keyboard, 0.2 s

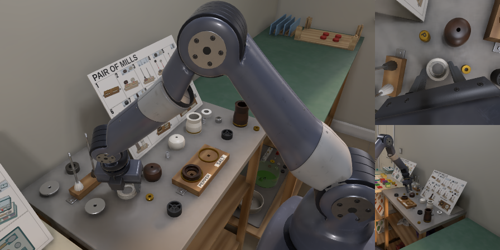R -167 627 581, 3 95 31, 100 -1 -6, 54. Base. Camera 648, 0 58 82, 100 -1 0

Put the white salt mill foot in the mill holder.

> a1 f1 x10
